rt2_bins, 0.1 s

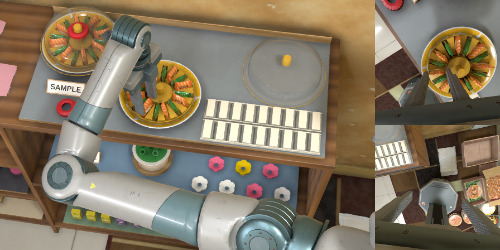R 356 65 1145, 0 0 -100, 0 -100 0, 128. L 335 674 904, 0 -6 -100, 100 -4 0, 44. Base. Camera -352 167 2213, 44 25 -86, 47 -88 -1

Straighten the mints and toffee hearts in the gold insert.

0 128 128 128 128 128 128 0 128 127 128 136 128 128 172 128 128 128
